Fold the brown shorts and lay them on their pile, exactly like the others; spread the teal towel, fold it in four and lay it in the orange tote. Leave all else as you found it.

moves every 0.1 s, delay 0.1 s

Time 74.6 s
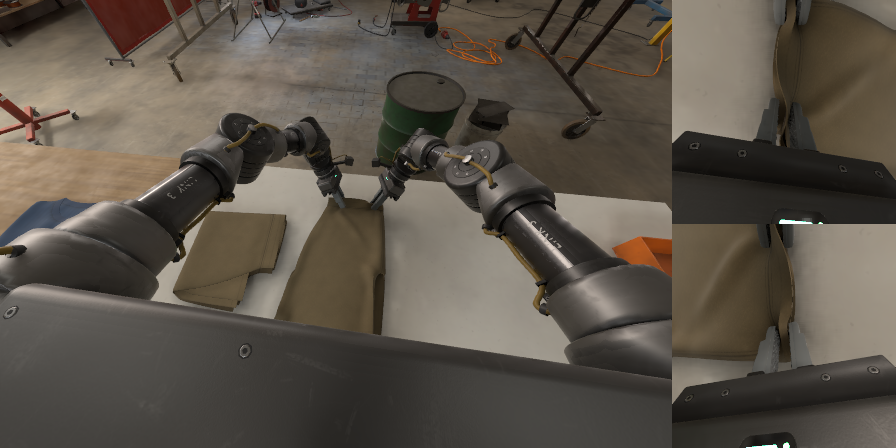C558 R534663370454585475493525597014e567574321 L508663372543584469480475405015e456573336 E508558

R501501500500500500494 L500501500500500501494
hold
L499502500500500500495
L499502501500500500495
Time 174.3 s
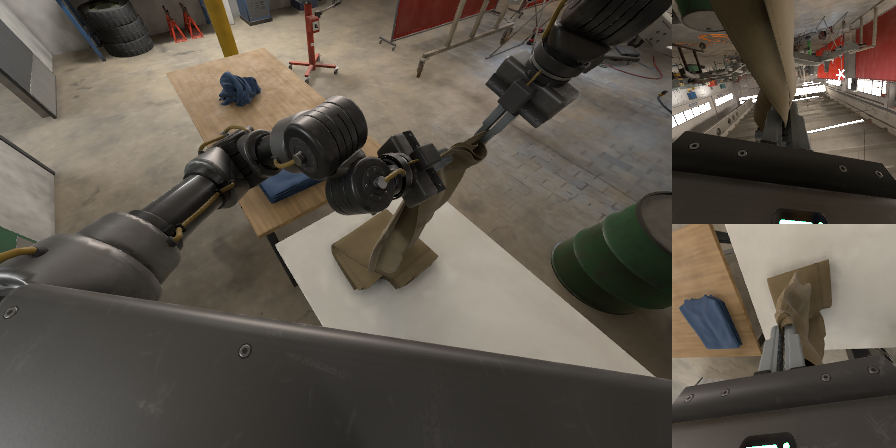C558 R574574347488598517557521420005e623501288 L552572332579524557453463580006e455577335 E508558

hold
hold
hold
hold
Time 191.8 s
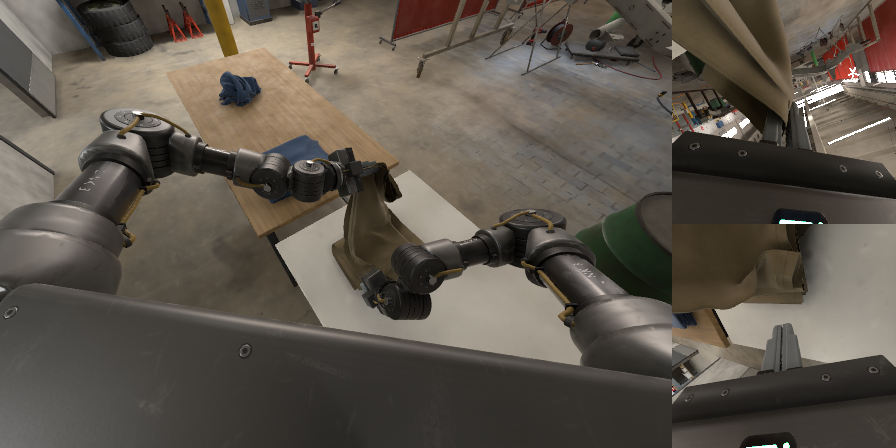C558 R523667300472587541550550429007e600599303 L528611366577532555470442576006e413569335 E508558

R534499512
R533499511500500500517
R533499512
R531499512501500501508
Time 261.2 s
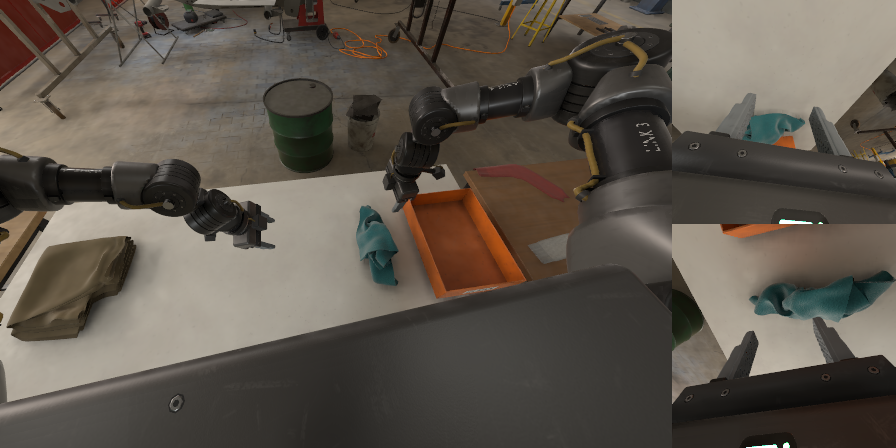C558 R543637358497599517521517404070e600543339 L455646331530591529492472596068e378554298 E488558

L519521497507513510500
L518519498507513510500e532509518
L518518498508513510500
L519518498508513510500
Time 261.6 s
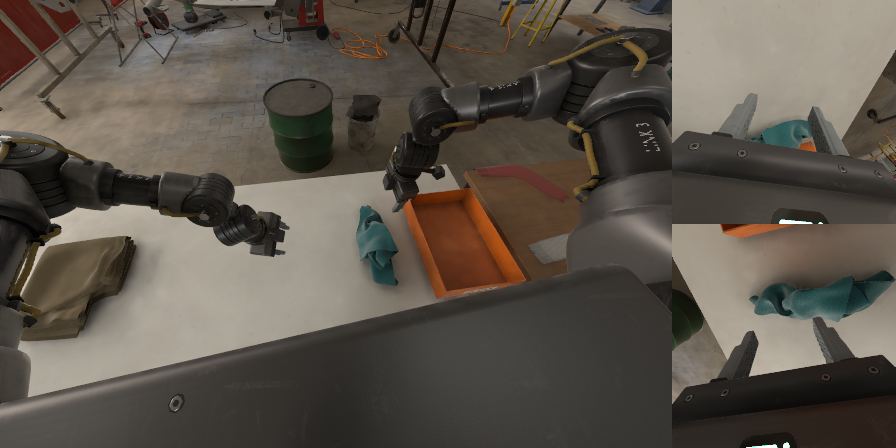C558 R543637358497599517521517404070e600543339 L462654330523592533515463592065e390559305 E488558

L519518498508513510500
L519516498507513510500
L518515497507513510497
L518514498508513510500
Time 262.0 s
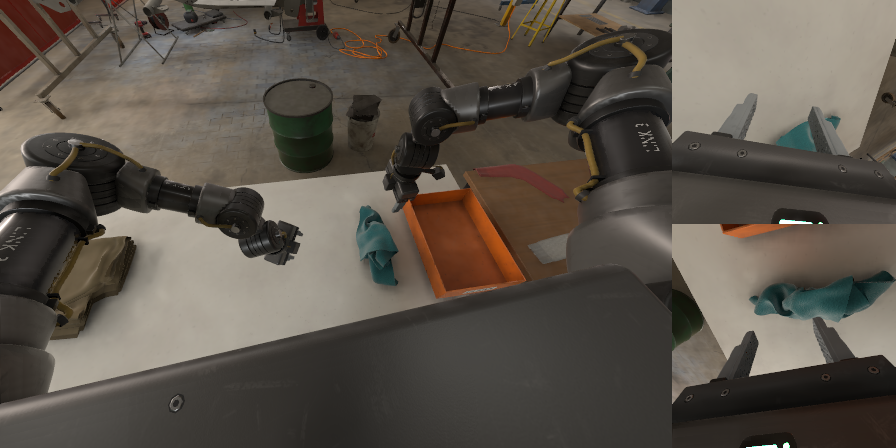C558 R543637358497599517521517404070e600543339 L470661329517591539537458583065e403564311 E488558

L518514498508513510500
L518512498508513510500
L519511498507513509500
L518510498507513510500
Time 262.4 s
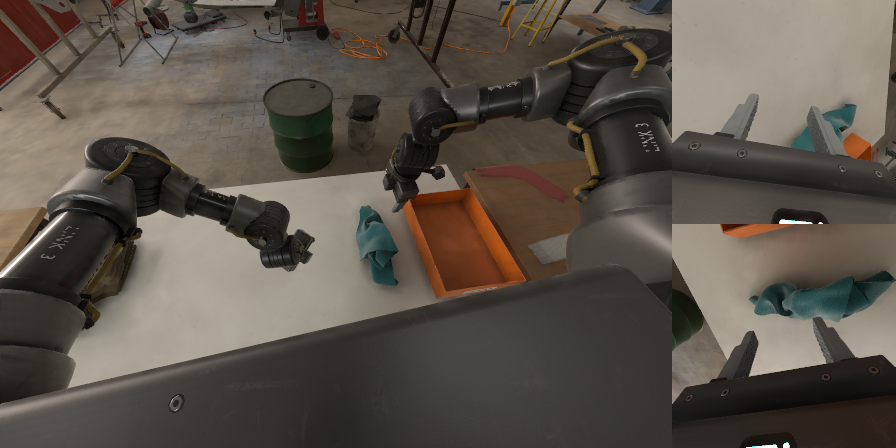C558 R543637358497599517521517404070e600543339 L477666329512588545554456571062e417569314 E488558

L518509498508513510497e528517500
L518508497508514510500e526517499
L518507498508513510500e523520497
L518506498508513510500e522520496
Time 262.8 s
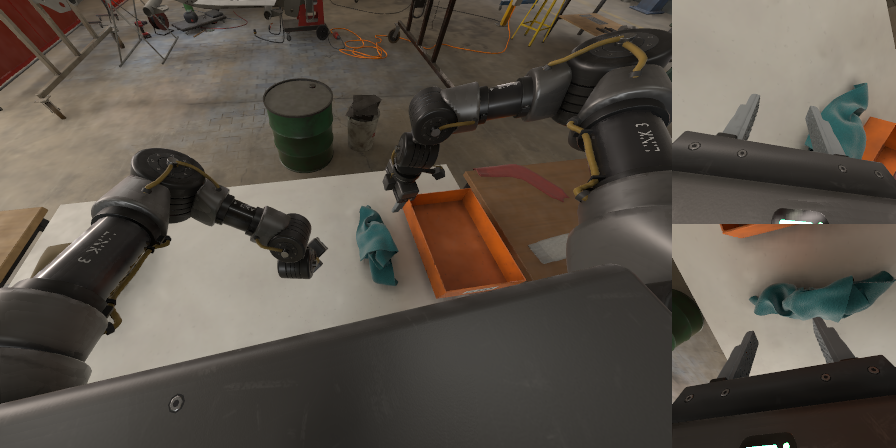C558 R543637358497599517521517404070e599543339 L484670328510585552572458555059e428574315 E488558

L518506498507513510497e519521494
L518505498507513510500e517521493
L517505498508513509500e516519492
L518505497508513509500e516519492
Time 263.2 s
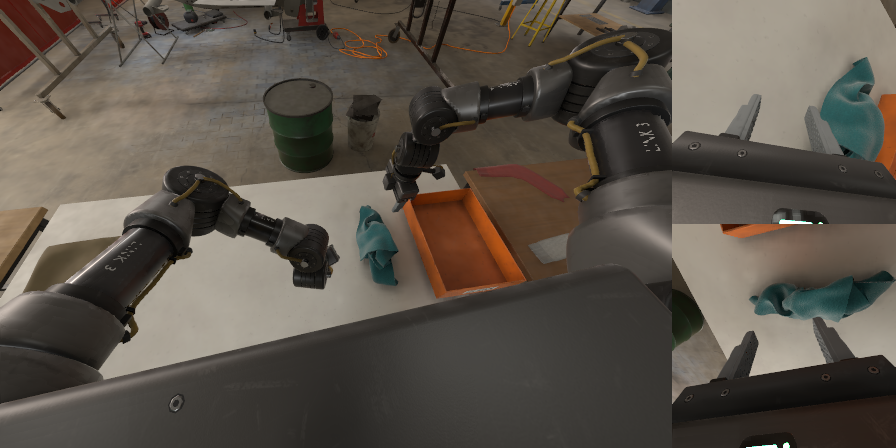C558 R543637358497599517521517404070e600543339 L492672327508580560588466534056e436582313 E488558

L517505497508513510497e516517492
L517505497508513510500e515515493
L518504497508513510500e516513493
L518504498508513510500e515511494
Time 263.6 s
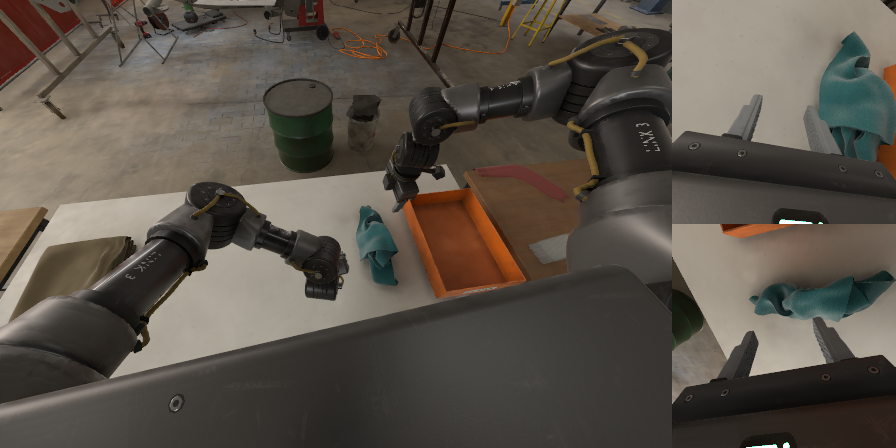C558 R543637358497599517521517404070e600543339 L498674327509575566595474516053e443589309 E488558

L517503497507513510497e515507495
L517503497507513510500e515505496
L517503497507513509500e516502496
L517503497508513509500e517500497
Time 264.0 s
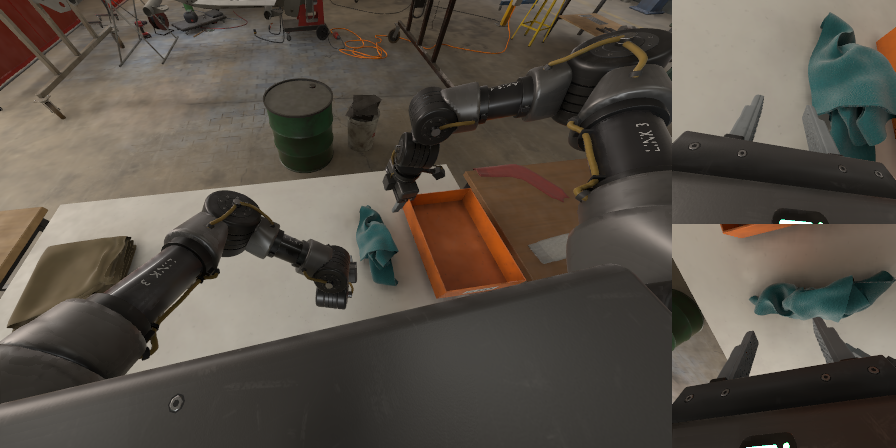C558 R543637358497599517521517404070e600543339 L506676325512569572599490494050e449592307 E488558

L517502497508513510497e518500497
L518501496507513510500e519499497
L516501496506513509500e516497497
L510501498504508506500e500503499
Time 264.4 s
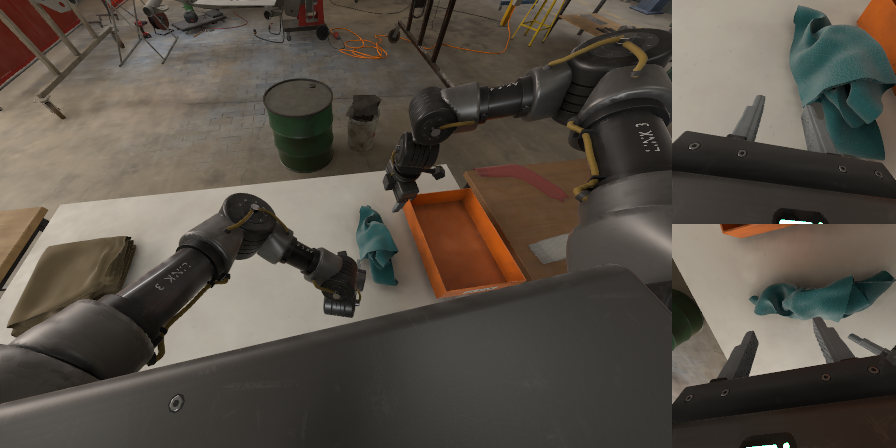C558 R543637358497599517521517404070e600543339 L513677324516563576597505475047e456593306 E488558

L504500499502504502500e484508499
Le475511499
Le476510499
Le480510497
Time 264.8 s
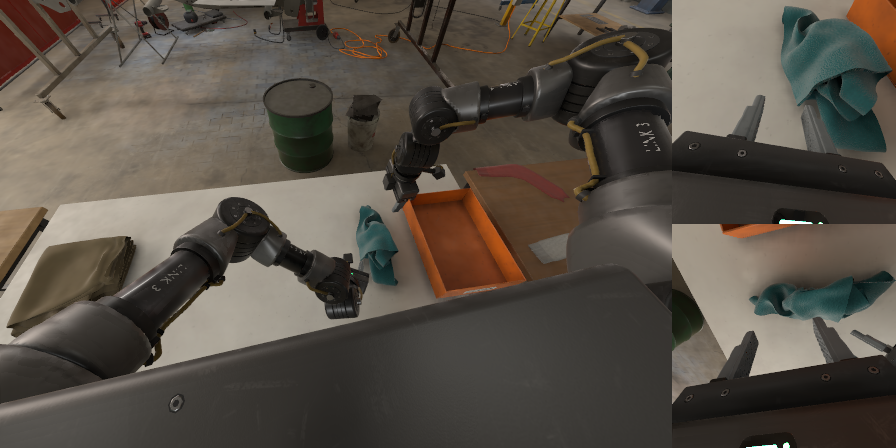C558 R543637358497599517521517404070e600543339 L515677324518561577595509471047e453595305 E488558

Le483509497
Le486509496
Le487509495
Le490510494
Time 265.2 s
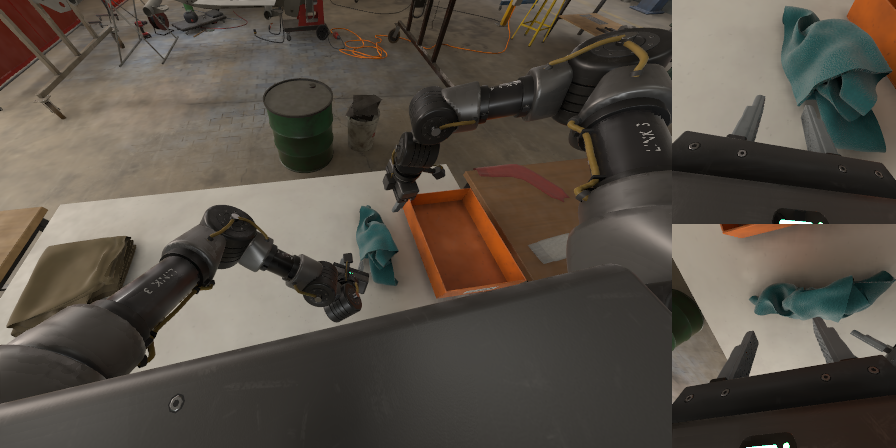C558 R543637358497599517521517404070e599543339 L515677324518562577595509471047e445599304 E488558

Le492510494
Le494511493
Le494513492
Le496514490
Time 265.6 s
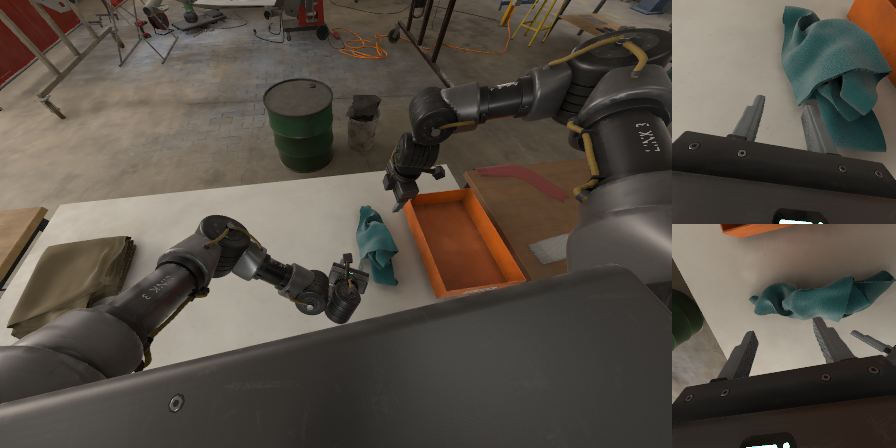C558 R543637358497599517521517404070e600543339 L515677324518562577595509470047e441604301 E488558

Le497515489
Le498517486
Le498519484
Le499521481
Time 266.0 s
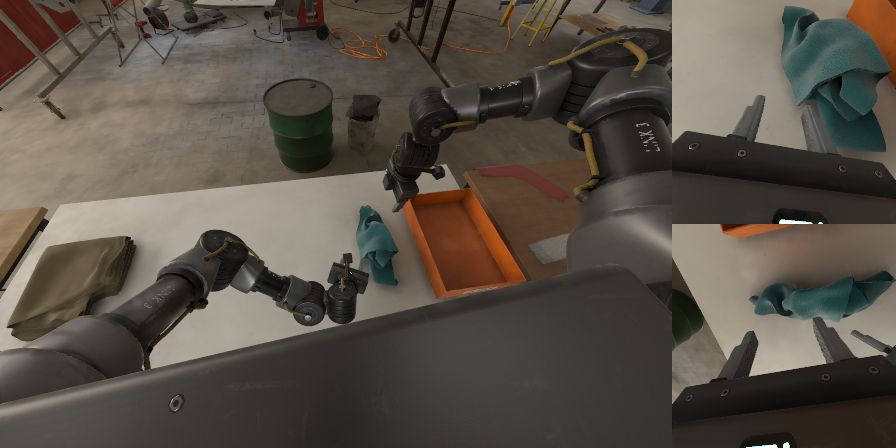C558 R543637358497599517521517404070e600543339 L515677324518562576595508470047e438611296 E488558

Le499523478
Le498529470
L501500501e497540457
L502502498503503504500e502529468
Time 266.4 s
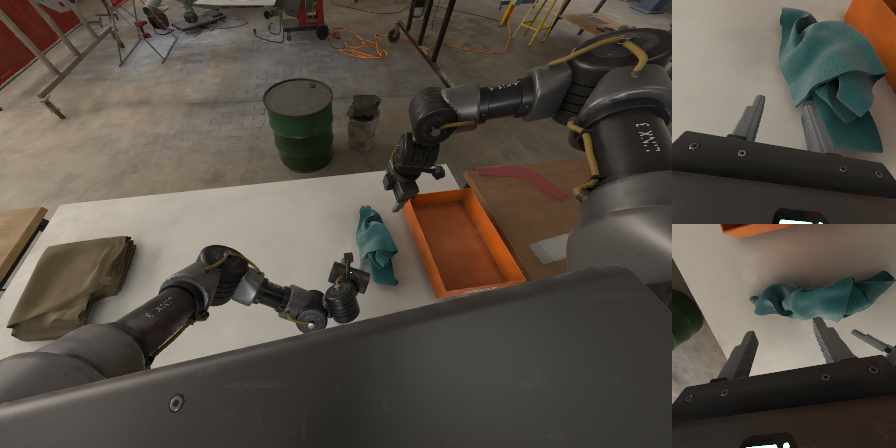C558 R543637358497599517521517404070e599543338 L515677323519562576595508470047e437617290 E488558

L510499498507509507497
L513500497507510508500
L512500499505509506500
L507500499502505504500
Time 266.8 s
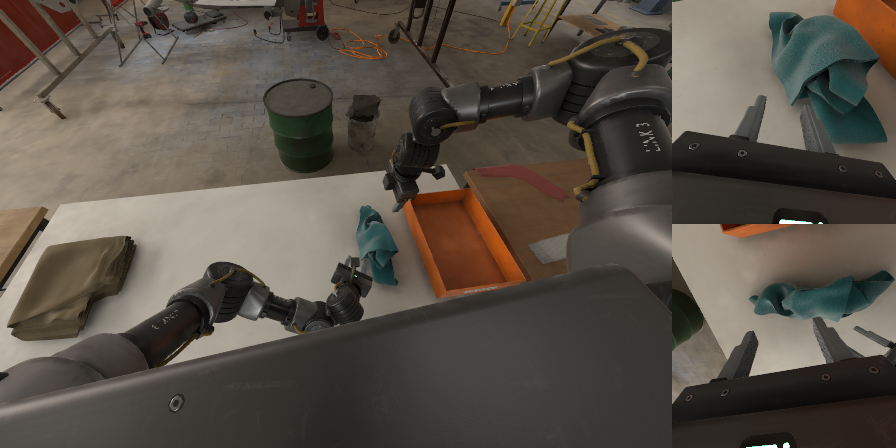C558 R543637358497599517521517404070e600543339 L519677323521558579590519462044e440623283 E488558

L502500499
hold
hold
hold
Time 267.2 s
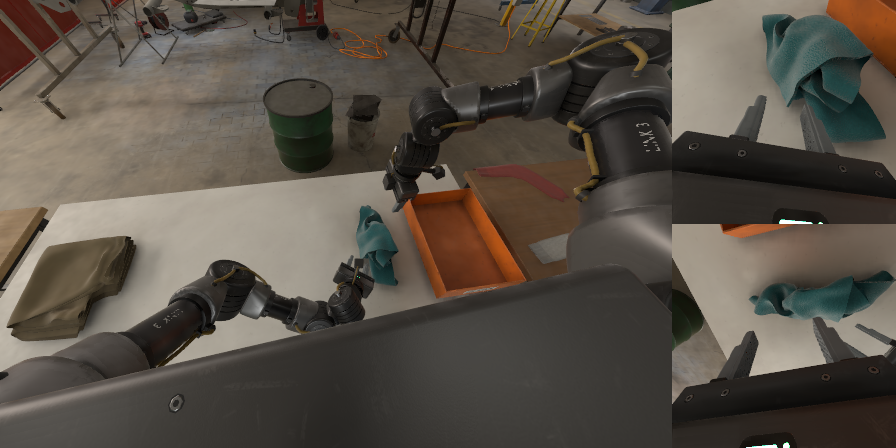C558 R543637358497599517521517404070e600543339 L520676323522557579589522459044e441622284 E488558

hold
hold
hold
L500502501
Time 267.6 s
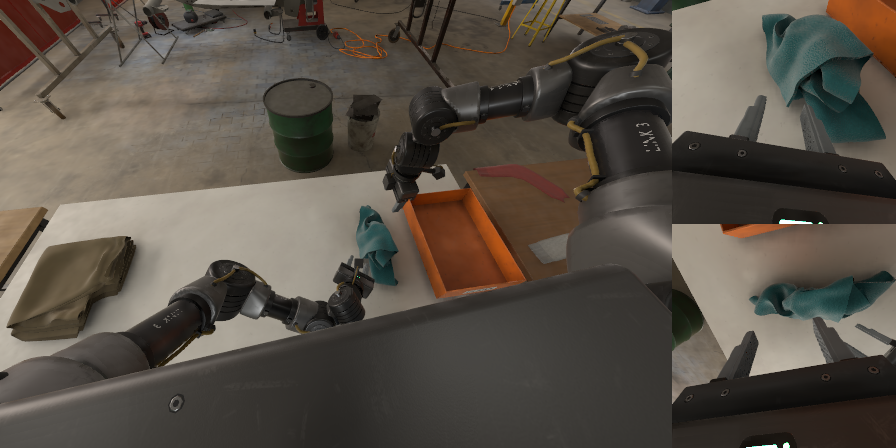C558 R543637358497599517521517404070e600543339 L520677323522558579589521459044e441622284 E488558

L501505504
L502509508
L503511511
L504512513
